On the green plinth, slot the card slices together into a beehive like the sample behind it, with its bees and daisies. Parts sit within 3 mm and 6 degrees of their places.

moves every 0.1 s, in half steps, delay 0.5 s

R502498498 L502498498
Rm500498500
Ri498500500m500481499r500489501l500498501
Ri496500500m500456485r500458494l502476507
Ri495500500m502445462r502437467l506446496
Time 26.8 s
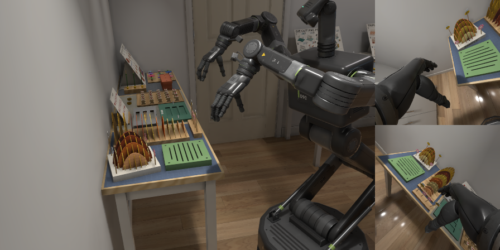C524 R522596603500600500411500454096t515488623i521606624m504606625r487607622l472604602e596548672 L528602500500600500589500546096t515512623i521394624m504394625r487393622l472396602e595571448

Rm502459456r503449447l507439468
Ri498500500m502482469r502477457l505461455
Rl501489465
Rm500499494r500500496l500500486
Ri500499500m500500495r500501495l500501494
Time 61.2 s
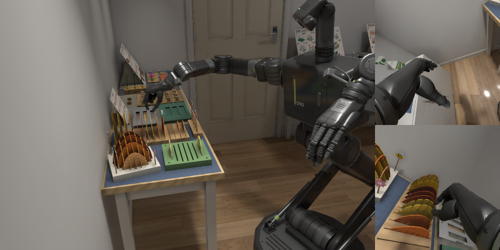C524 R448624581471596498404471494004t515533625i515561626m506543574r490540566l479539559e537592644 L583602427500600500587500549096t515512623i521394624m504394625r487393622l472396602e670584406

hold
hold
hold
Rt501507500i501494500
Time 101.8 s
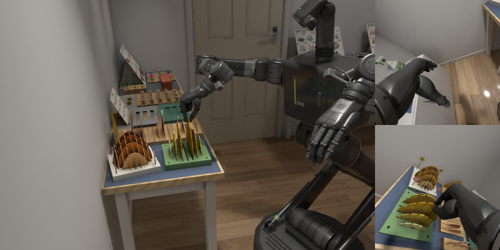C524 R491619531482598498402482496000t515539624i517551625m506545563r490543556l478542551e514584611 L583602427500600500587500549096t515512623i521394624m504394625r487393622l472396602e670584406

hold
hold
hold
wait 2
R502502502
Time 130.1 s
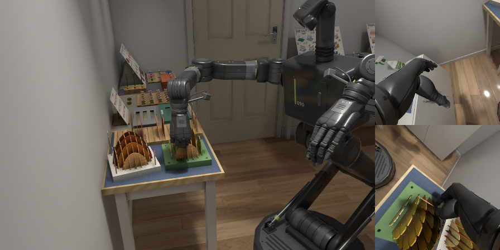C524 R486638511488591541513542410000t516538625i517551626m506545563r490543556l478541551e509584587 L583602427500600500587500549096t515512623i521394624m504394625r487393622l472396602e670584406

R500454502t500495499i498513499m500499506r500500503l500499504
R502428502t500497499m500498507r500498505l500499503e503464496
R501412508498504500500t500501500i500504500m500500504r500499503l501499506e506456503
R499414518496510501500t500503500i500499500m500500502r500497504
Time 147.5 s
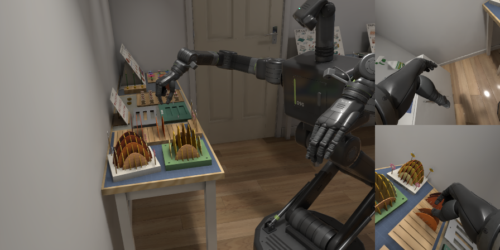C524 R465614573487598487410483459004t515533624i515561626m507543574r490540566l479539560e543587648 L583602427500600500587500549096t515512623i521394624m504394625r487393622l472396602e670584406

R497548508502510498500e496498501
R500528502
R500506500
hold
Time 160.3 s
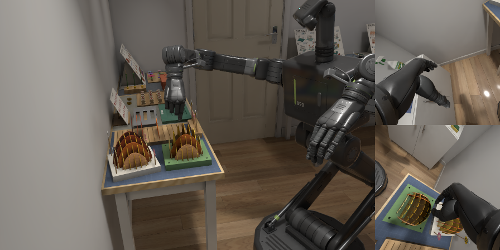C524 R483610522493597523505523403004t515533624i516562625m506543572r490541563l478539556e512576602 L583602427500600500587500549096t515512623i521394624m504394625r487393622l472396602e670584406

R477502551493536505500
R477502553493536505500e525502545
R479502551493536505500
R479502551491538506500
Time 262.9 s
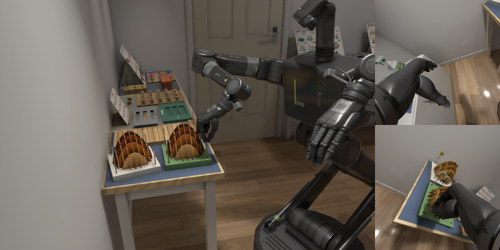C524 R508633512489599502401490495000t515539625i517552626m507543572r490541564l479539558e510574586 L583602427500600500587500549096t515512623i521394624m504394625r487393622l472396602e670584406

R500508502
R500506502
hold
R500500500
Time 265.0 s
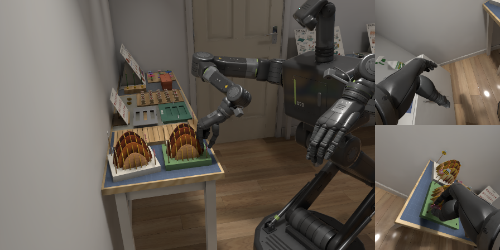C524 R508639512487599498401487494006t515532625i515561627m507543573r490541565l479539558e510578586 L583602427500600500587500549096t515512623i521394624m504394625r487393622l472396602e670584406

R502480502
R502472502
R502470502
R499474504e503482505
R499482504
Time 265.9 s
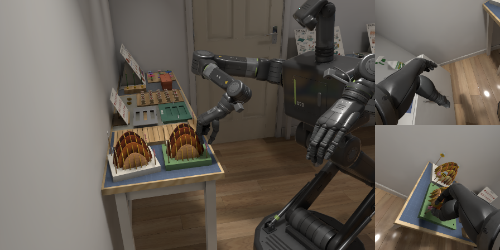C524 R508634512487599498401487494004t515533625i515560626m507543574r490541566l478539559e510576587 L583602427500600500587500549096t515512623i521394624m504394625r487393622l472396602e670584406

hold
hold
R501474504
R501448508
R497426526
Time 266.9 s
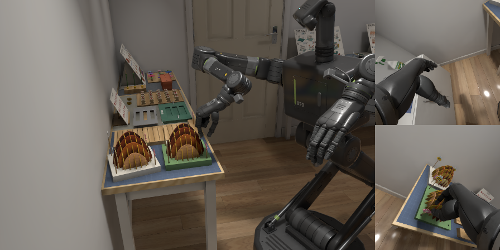C524 R508625513487599498401487494004t515533625i515560626m507543574r490541566l478539559e511572588 L583602427500600500587500549096t515512623i521394624m504394625r487393622l472396602e670584406

R486508615501500496500
R486508613
R486510613500500498500
R486510613500500498500
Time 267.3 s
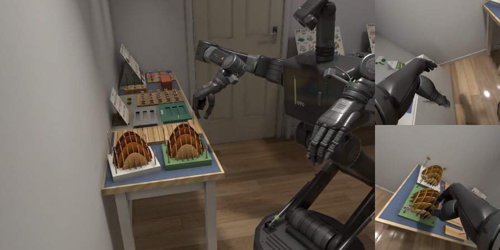C524 R505614530488599498401488494004t515533625i515560626m507543574r490541566l478539559e515568606 L583602427500600500587500549096t515512623i521394624m504394625r487393622l472396602e670584406

R486510613501500496500
R485510611
R485512611502500498500
R485514609502500498500e603552549
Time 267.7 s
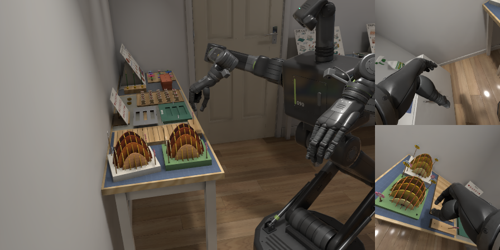C524 R502616553491600499401491494004t515533625i515560626m507543574r490541566l478539559e527576632 L583602427500600500587500549096t515512623i521394624m504394625r487393622l472396602e670584406

R487528599501500496500e591550534
R490544581e581544524
R493552550
R496548522502500500500
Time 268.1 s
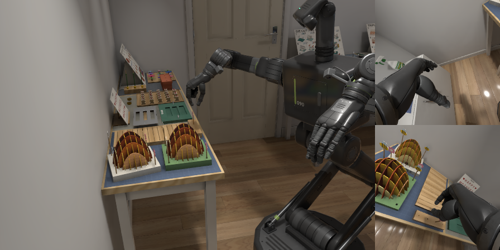C524 R499618577493600499400493494004t515533625i515560626m507543574r490541566l478539559e548588651 L583602427500600500587500549096t515512623i521394624m504394625r487393622l472396602e670584406

R499530504
hold
hold
R500498500
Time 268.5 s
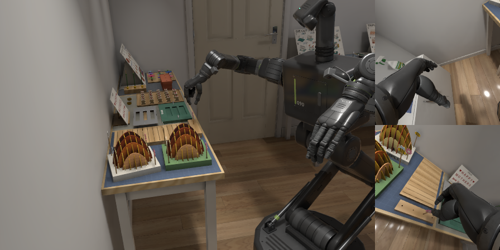C524 R496625596495600499400495494004t515533625i515560626m507543574r490541566l478539559e567598660 L583602427500600500587500549096t515512623i521394624m504394625r487393622l472396602e670584406

hold
hold
hold
hold
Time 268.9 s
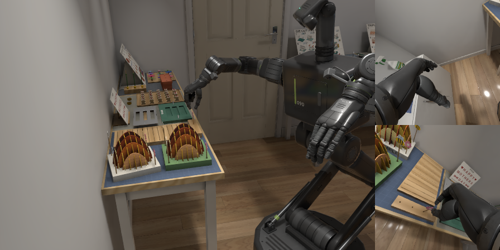C524 R496631598495600500400495494004t515533625i515560626m507543574r490541566l478539559e571599661 L583602427500600500587500549096t515512623i521394624m504394625r487393622l472396602e670584406

hold
R498500498
R499500496
R499500496
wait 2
R498514500
R498530500
R500538502
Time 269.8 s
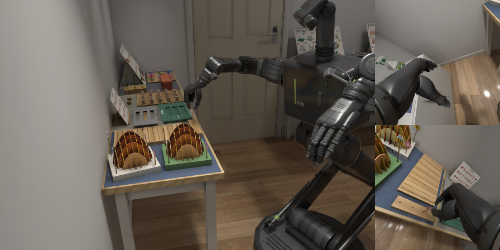C524 R496631597495600500400495494004t515533625i515560626m507543574r490541566l478539559e571599661 L583602427500600500587500549096t515512623i521394624m504394625r487393622l472396602e670584406

R500534500
R500520500
hold
hold
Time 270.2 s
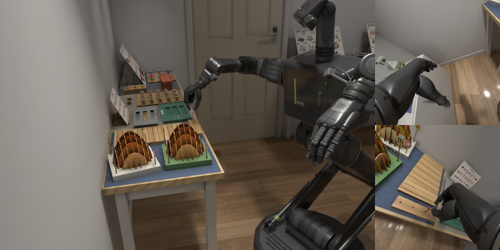C524 R496633597495600500400495493004t515533625i515560626m507543574r490541566l478539559e571599661 L583602427500600500587500549096t515512623i521394624m504394625r487393622l472396602e670584406

Rt500504500i501496500
Rt500506500i501494500
Rt500506500i501494500
R500500498t500506499i501494499
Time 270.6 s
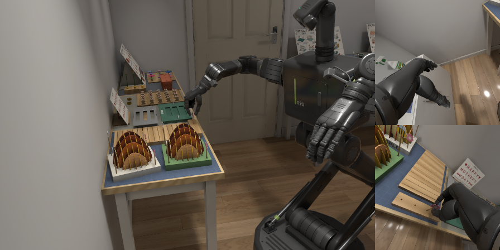C524 R496639597495600500400495494004t515533625i515560626m507543574r490541566l478539559e572598661 L583602427500600500587500549096t515512623i521394624m504394625r487393622l472396602e670584406

R500498498t500503499
R500484500t500503499i500497499m500500499r500500499
R498470500l501500499
R498462500m500500498r500500498e494506499
R500462500
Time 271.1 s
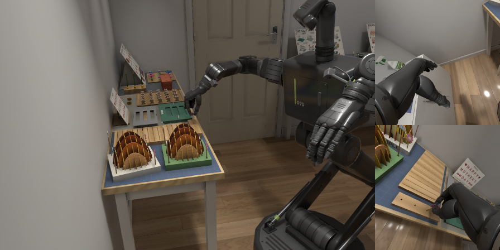C524 R496639597495600500400495494000t515538625i516555626m507543574r490541566l478539559e572598661 L583602427500600500587500549096t515512623i521394624m504394625r487393622l472396602e670584406

R500474500l500500499
hold
hold
hold
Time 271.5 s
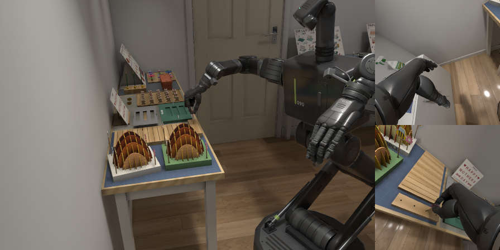C524 R496636597495600500400495494000t515540624i516553626m507544573r490541565l479539559e572598661 L583602427500600500587500549096t515512623i521394624m504394625r487393622l472396602e670584406

R503494474
R508488444
R511484417
R511482400502500502500
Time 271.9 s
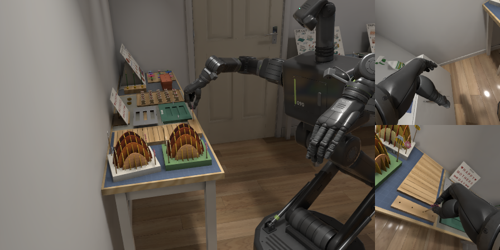C524 R496631597495600500400495494000t515540624i516553626m507544572r490541564l479539558e571599661 L583602427500600500587500549096t515512623i521394624m504394625r487393622l472396602e670584406

R511478390
R513478389
R513480389500500500500
R513484393500500502500e400444411 Le500500498
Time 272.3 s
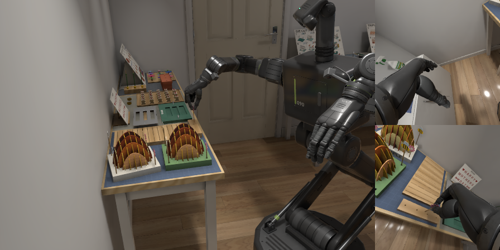C524 R497629590495600499400495494000t515540624i516553626m507544572r490541564l479539558e566597660 L583602427500600500587500549096t515512623i521394624m504394625r487393622l472396602e670584406

R513500405
R511518425500498502500
R508538455
R503542480500500500500
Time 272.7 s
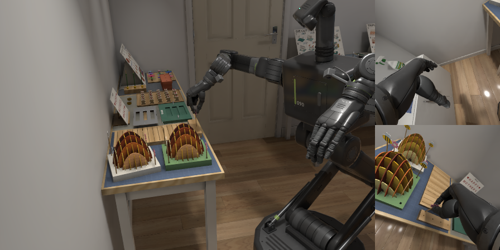C524 R500625568493600500400493493000t515540624i516553626m507544572r490541564l479539558e545587649 L583602427500600500587500549096t515512623i521394624m504394625r487393622l472396602e670584406

R501528496
hold
hold
hold
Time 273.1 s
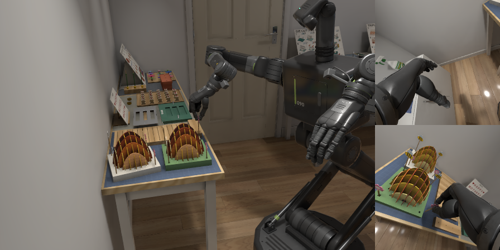C524 R502627550492600501401492493000t515540624i516553626m507544572r490541564l479539558e527578632 L583602427500600500587500549096t515512623i521394624m504394625r487393622l472396602e670584406

hold
hold
hold
R502498502
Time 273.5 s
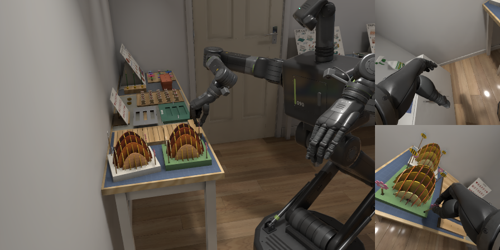C524 R502632548492600501401492493000t515540624i516553626m507544572r490541564l479539558e524580629 L583602427500600500587500549096t515512623i521394624m504394625r487393622l472396602e670584406

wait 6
R500504500
R500510500500500502500
R500512500
R502512500
R502514500497498504500
R500518500493498505500
R500514502
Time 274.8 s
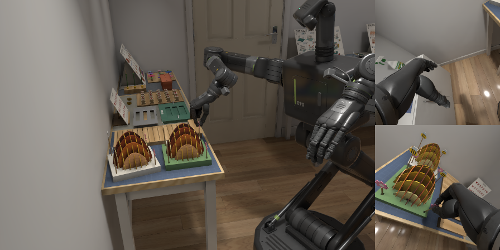C524 R502632548492600501401492493000t515540624i516553626m507544572r490541564l479539558e524580629 L583602427500600500587500549096t515512623i521394624m504394625r487393622l472396602e670584406

R500512502
R500508500
R500506500
hold
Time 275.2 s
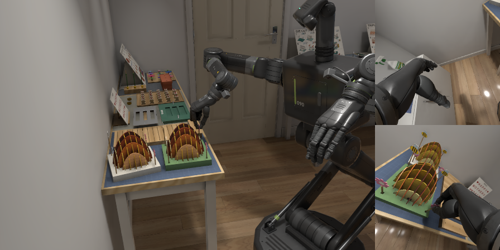C524 R502635548491600500401491493000t515540624i516553626m507544572r490541564l479539558e524581629 L583602427500600500587500549096t515512623i521394624m504394625r487393622l472396602e670584406

R500500500
R500500500
hold
hold
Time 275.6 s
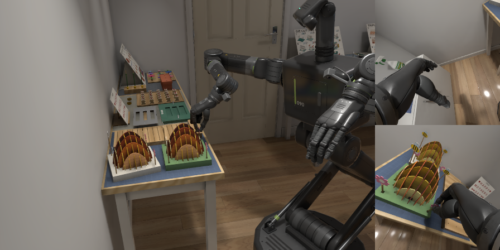C524 R502638548489599497401489493000t515540624i516553626m507544572r490541564l479539558e525583630 L583602427500600500587500549096t515512623i521394624m504394625r487393622l472396602e670584406

Rt500501500i500499500
Rt500499500i500499500
Ri500501500
Rt500498500i500502500
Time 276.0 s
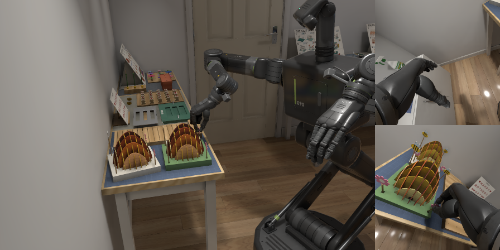C524 R502639548489599497401489493000t515540624i516553626m507544572r490541564l479539558e525583630 L583602427500600500587500549096t515512623i521394624m504394625r487393622l472396602e670584406

Rt500498500i500503500
Rt500497500i499503500
Rt500495500i499505500m500500501r500500501l500500501
Rm500500502
Rr500500502
Rl500500501
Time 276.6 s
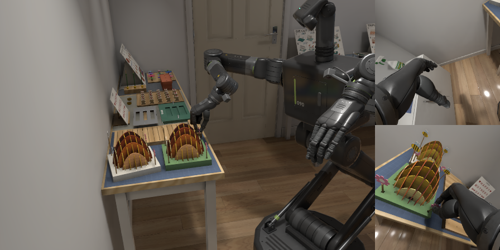C524 R502639548489599497401489493000t515539624i516554626m507543572r490541564l479539558e525583630 L583602427500600500587500549096t515512623i521394624m504394625r487393622l472396602e670584406

R502494500
R502488500
R500480500e502484502
R500472500e502484500
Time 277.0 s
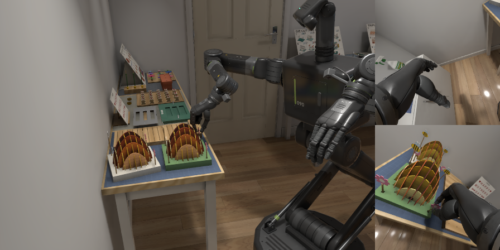C524 R502639548489599497401489493002t515534624i516559626m507544573r490540565l479539558e525583630 L583602427500600500587500549096t515512623i521394624m504394625r487393622l472396602e670584406

R500470500
R502476500
R500482502
hold
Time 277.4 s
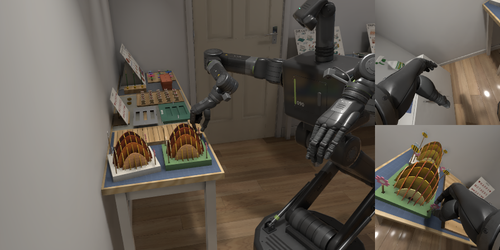C524 R502637548489599497401489493004t515533624i516560626m507544574r490540566l478539559e525583630 L583602427500600500587500549096t515512623i521394624m504394625r487393622l472396602e670584406

R500496502
hold
hold
hold
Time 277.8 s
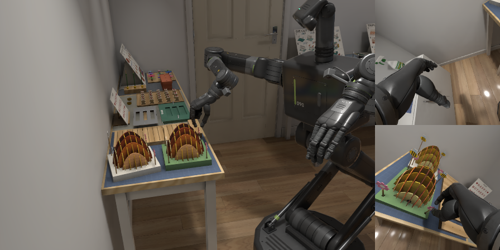C524 R502632548489599497401489493004t515533624i516560626m507544574r490540566l478539559e525580630 L583602427500600500587500549096t515512623i521394624m504394625r487393622l472396602e670584406

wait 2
R502478500
R502452502
R501426508
R501414516
R504418533502502502500
R507434550
